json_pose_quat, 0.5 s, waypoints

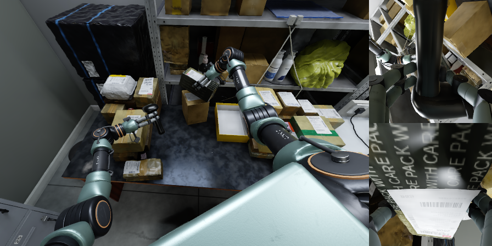R 720 -424 1068, 54 29 -79, -52 85 -5, 84, tips 0 -51 145, 12 50 147, -12 49 147. L 621 -110 1037, 17 -98 -6, 74 17 -65, 41, tips 0 30 146, 12 -28 147, -12 -28 147. Camera 125 -36 1570, 57 -28 -78, -44 -90 0
{"right": {"position": [0.720, -0.424, 1.068], "rotation": [0.316, -0.265, 0.908, 0.067], "gripper": 0.084, "thumb": [0.000, -0.051, 0.145], "index": [0.012, 0.050, 0.147], "middle": [-0.012, 0.049, 0.147]}, "left": {"position": [0.621, -0.110, 1.037], "rotation": [0.338, 0.245, 0.686, -0.596], "gripper": 0.041, "thumb": [0.000, 0.030, 0.146], "index": [0.012, -0.028, 0.147], "middle": [-0.012, -0.028, 0.147]}}

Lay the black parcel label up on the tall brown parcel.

{"right": {"position": [0.741, -0.416, 1.047], "rotation": [0.220, -0.307, 0.926, -0.003], "gripper": 0.069, "thumb": [0.000, -0.034, 0.145], "index": [0.012, 0.035, 0.147], "middle": [-0.012, 0.033, 0.146]}, "left": {"position": [0.620, -0.110, 1.038], "rotation": [0.338, 0.245, 0.685, -0.597], "gripper": 0.025, "thumb": [0.000, 0.025, 0.144], "index": [0.012, -0.025, 0.146], "middle": [-0.012, -0.026, 0.147]}}
